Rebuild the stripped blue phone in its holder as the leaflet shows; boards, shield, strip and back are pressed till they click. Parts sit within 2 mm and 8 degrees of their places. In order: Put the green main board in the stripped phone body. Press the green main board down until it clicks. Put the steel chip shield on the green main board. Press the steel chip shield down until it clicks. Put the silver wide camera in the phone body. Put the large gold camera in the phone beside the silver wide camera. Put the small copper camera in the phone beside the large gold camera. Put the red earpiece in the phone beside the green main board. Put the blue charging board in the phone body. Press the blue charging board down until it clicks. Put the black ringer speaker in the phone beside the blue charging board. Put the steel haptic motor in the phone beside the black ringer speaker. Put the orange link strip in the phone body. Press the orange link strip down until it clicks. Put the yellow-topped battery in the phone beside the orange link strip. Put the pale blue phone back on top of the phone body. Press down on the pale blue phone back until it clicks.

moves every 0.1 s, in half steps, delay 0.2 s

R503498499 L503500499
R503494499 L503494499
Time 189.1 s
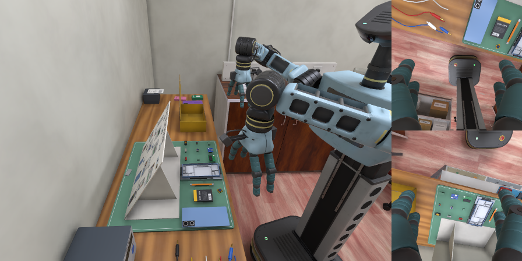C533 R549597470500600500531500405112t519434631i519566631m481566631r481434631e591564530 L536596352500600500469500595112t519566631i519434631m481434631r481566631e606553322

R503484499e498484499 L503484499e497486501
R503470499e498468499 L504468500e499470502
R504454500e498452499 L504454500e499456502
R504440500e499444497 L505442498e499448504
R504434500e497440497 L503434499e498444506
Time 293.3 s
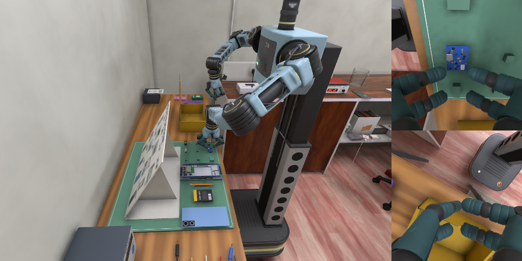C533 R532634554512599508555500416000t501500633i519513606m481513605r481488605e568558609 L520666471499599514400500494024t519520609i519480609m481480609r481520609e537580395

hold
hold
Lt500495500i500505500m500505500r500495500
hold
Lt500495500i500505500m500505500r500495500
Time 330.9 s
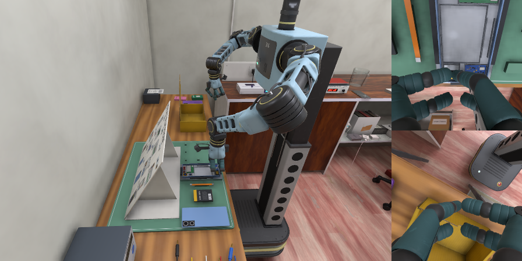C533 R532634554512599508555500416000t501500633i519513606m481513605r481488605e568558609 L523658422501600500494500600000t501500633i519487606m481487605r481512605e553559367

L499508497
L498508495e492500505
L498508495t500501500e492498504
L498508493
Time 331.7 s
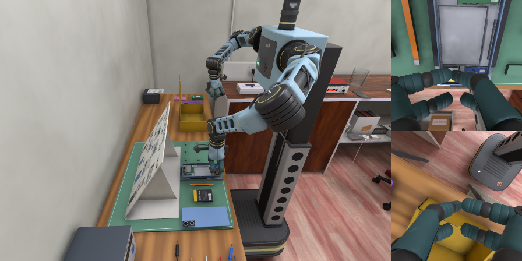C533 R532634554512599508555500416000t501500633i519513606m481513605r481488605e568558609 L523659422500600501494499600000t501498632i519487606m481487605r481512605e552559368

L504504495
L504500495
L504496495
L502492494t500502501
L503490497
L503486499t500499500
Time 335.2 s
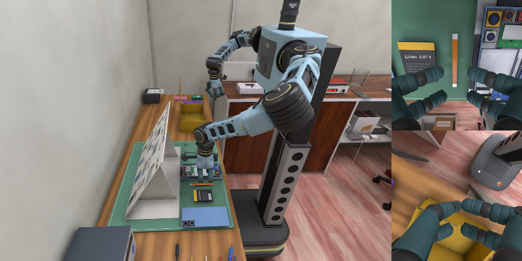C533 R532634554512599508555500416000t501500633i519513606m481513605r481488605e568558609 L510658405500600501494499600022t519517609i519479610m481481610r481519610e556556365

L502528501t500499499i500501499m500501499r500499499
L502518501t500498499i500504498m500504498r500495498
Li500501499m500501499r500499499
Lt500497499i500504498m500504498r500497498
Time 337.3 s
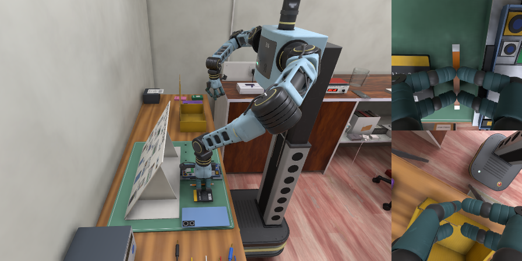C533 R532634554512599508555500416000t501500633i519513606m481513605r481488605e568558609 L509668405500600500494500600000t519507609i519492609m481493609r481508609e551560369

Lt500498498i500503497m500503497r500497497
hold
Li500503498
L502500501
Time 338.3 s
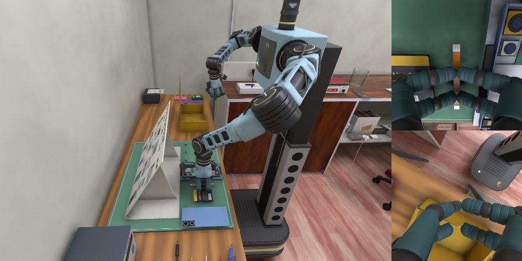C533 R532634554512599508555500416000t501500633i519513606m481513605r481488605e568558609 L509668405500600500495500600000t519507609i519492609m481493609r481508609e551560369

L505442574
L506466600500502500500
L505494613
L504512610e439520550
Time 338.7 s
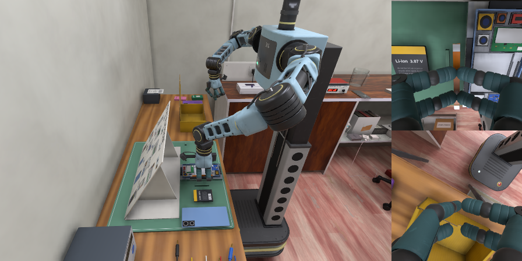C533 R532634553512599508555500416000t501500633i519513606m481513605r481488605e568558609 L509658411500600500495500600000t519507609i519492609m481493609r481508609e552557367

L504532582502502501500e448524549
L505546549
L506538519
hold
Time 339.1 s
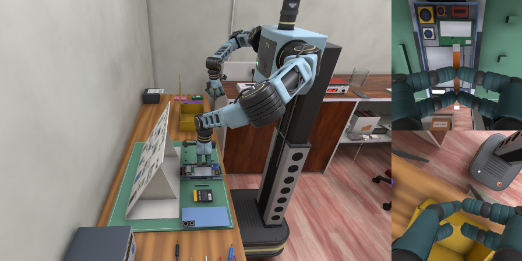C533 R531634554512599508555500416000t501500633i519513606m481513605r481488605e568558609 L510659429500600499496501600000t519507609i519492609m481493609r481508609e543560375

L503506499
hold
hold
hold
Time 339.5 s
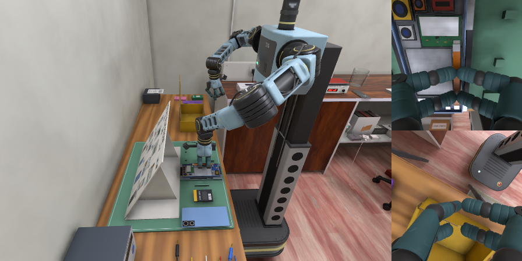C533 R532634554512599508555500416000t501500633i519513606m481513605r481488605e568558609 L511664431500600500496500600000t519507609i519492609m481493609r481508609e541562378

L498500499
L498502499
L498504499
L500506500
hold
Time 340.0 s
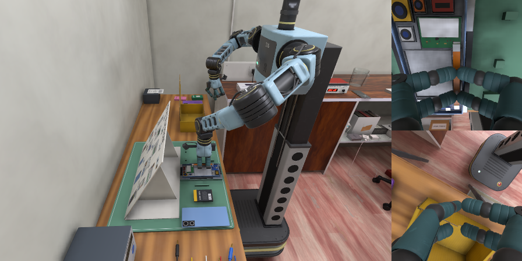C533 R532634554512599508555500416000t501500633i519513606m481513605r481488605e568558609 L510664431500600500496500600000t519507609i519492609m481493609r481508609e541563378

hold
hold
Li500502499m500503499
Lt500499500i500501500m500501500r500499500
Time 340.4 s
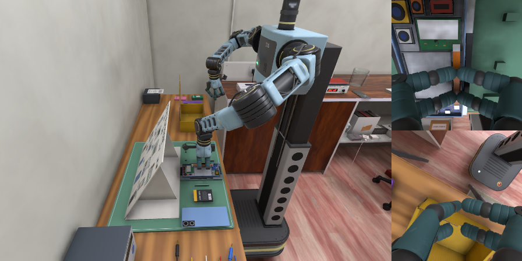C533 R532634554512599508555500416000t501500633i519513606m481513605r481488605e568558609 L510665431500600500496500600000t519507609i519492609m481493609r481508609e541563379

Lt500501500i500499500m500499500r500501500
Lt500504500i500497500m500497500r500503500
hold
hold
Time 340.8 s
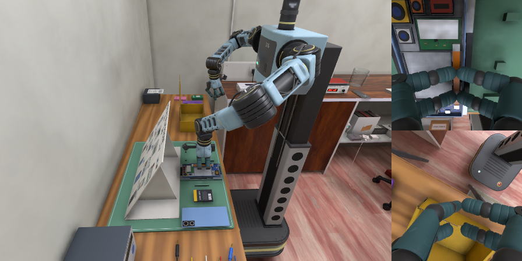C533 R532634554512599508555500416000t501500633i519513606m481513605r481488605e568558609 L510665431500600500496500600000t519508609i519492609m481492609r481508609e541563379

hold
L503496499m500499500
L501494498
L500488500
L500482500
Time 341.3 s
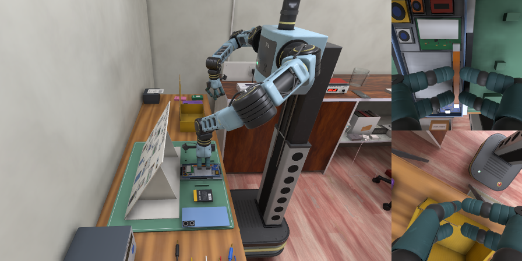C533 R532634554512599508555500416000t501500633i519513606m481513605r481488605e568558609 L510665431500600500496500600005t519511609i519489609m481490609r481510609e541563379

L502466501
L503456499
L504462500
L503478499501500498500
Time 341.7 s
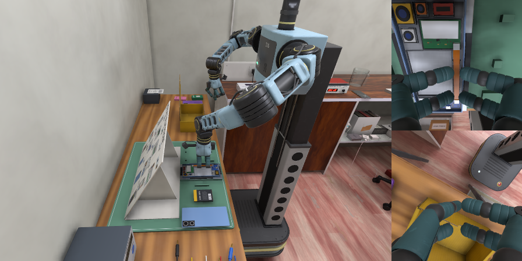C533 R532634554512599508555500416000t501500633i519513606m481513605r481488605e568558609 L510662431499600500496500600005t519511609i519489609m481489609r481510609e541562378

hold
hold
hold
hold
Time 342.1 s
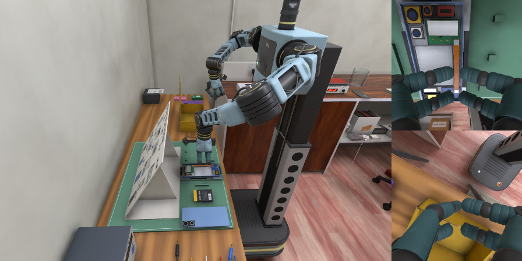C533 R532634554512599508555500416000t501500633i519513606m481513605r481488605e568558609 L510657431500600500496500600005t519511609i519489609m481489609r481510609e542559376

Lt500498503i500500503m500500503r500500503
Lt500487510i500500513m500500513r500500514
Lt500473513i500502525m500502525r500499525
Lt500463507i500502525m500502525r500502526
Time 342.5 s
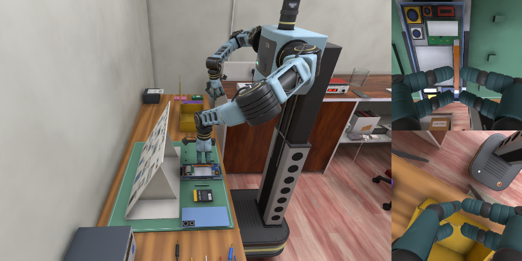C533 R532634554512599508555500416000t501500633i519513606m481513605r481488605e568558609 L510657431500600500496500600004t519510611i519489611m481489611r481511610e542559376

Lt500464497i500502517m500501517r500500518
Li500507506m500501507r500499508
Lt500479486i500511501
Lt499489491i500509500r500497499
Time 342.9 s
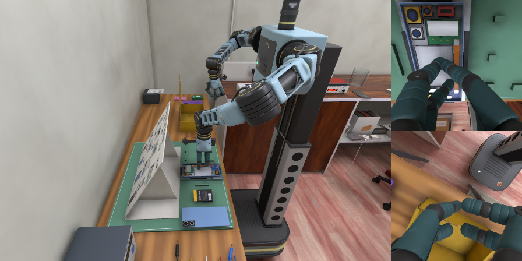C533 R532634554512599508555500416000t501500633i519513606m481513605r481488605e568558609 L510657431500600500496500600000t518485630i519476639m481489637r481513638e542559376

Lt495495494i500518495m500507495r500498495
Lt490506499i500521483m500503484r500500484
Lt487514501i500514473m500497475r500502471
Lt488517502i500510469m500493472r500503473
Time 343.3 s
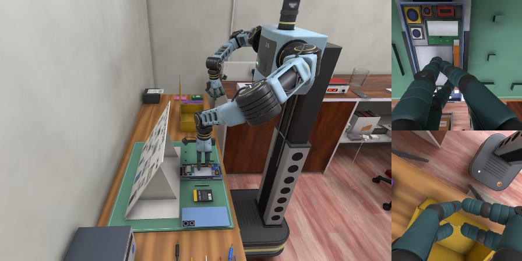C533 R532634554512599508555500416000t501500633i519513606m481513605r481488605e568558609 L510657431500600500496500600000t516483629i519473641m481493637r481509638e542559376

Lt494509500r500504482
Lt496506500i500500487
Lt498502500m500498495r500504497
Lt499501501i500500497r500501497
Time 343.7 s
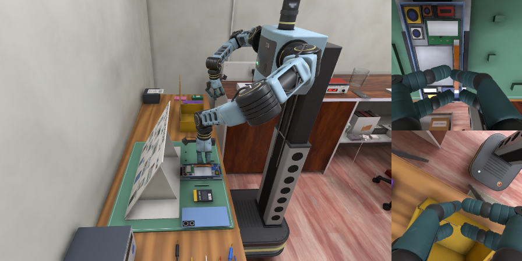C533 R532634554512599508555500416000t501500633i519513606m481513605r481488605e568558609 L510657431500600500496500600000t503498630i519486611m481489609r481511610e542559376

L504502500i500501498r500500496
L507504498t499499500i500501498
L508508496i500501499
L505510498t499500500
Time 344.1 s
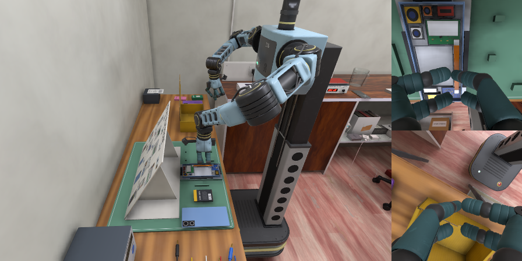C533 R532634554512599508555500416000t501500633i519513606m481513605r481488605e568558609 L510657431500600500496500600000t502499631i519486607m481487606r481513607e542559376

L505512498t499500501i500501499
L503512499
L503512499t500500501
L503516499
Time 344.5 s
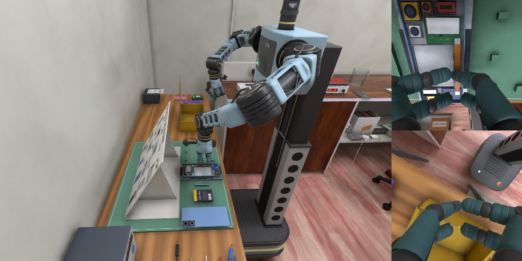C533 R532634554512599508555500416000t501500633i519513606m481513605r481488605e568558609 L511659431500600500496500600000t501499632i519487606m481487606r481513605e542560376

L503522499t500502501
L501526496t500503501
L502526494t500505502
L503526491
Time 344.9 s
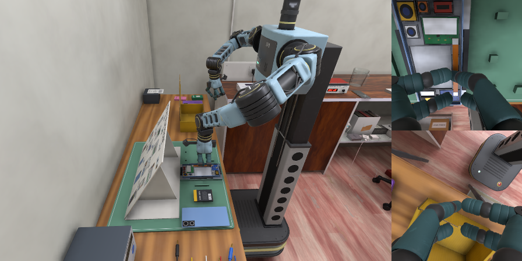C533 R532634554512599508555500416000t501500633i519513606m481513605r481488605e568558609 L511660432500600501496499600000t501496631i519487605m481487606r481513605e542561377

hold
Lt500508503
Lt500509504
Lt500510504
L502522490t500510504
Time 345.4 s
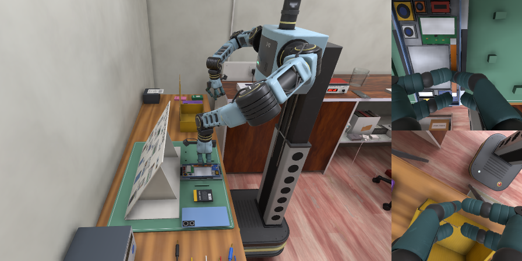C533 R532634554512599508555500416000t501500633i519513606m481513605r481488605e568558609 L511660432499600501496499600000t501494630i519487605m481487606r481513605e542561377

L502510490t500511504
L502496490t500512505
L503488492
L503482497t500510504
L504484501t500508503
